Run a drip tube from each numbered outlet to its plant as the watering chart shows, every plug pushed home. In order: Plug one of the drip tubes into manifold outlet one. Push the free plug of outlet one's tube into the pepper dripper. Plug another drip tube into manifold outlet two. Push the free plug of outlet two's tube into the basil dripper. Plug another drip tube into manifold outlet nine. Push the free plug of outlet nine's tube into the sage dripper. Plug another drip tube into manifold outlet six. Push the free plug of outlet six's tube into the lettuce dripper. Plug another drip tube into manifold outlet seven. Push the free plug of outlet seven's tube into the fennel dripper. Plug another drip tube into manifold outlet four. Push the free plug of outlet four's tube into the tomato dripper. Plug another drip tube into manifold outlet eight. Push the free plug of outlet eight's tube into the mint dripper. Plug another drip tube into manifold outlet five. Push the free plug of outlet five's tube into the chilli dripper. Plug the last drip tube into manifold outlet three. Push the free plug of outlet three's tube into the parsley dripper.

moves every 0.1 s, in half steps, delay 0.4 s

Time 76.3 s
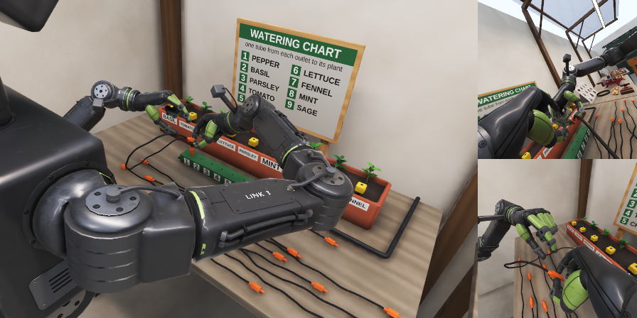C534 R478617436437575481474503597002t518534606i518557608m506545563r490543556l478541551e540584350 L470606441572565476433574496023t515480625i515427625m506457574r490460566l479461559e369638422

hold
hold
hold
R501498497
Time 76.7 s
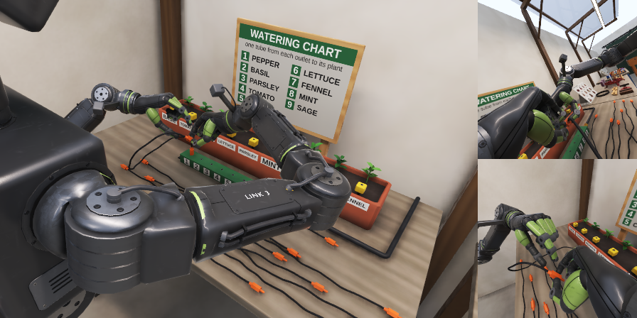C534 R478617436436575481474502597002t518534606i518557608m506545563r490543556l478541551e540585350 L470606440572565476433574496023t515480625i515427625m506457574r490460566l479461559e369638422

R503500497
hold
hold
hold
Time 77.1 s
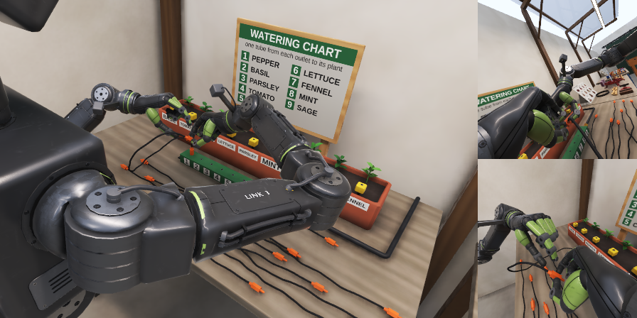C534 R478617436436575481474502597002t518534606i518557608m506545563r490543556l478541551e540585350 L470606440572565476433574496023t515480625i515427625m506457574r490460566l479461559e369638422

hold
hold
hold
hold
